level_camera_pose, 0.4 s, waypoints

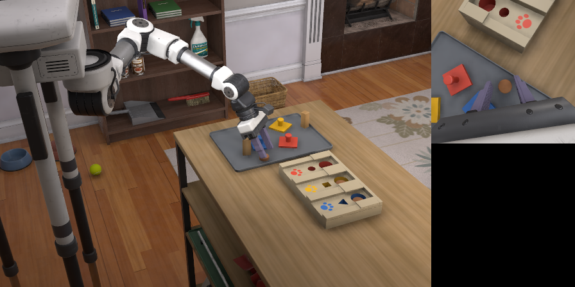R 118 927 1452, 40 90 -19, -43 0 -90, 46. Base. Camera 966, -2 53 85, 100 4 0
R529732613540590481457500410046 B500500500

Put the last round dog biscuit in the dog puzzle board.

R529735613540590481457500410028
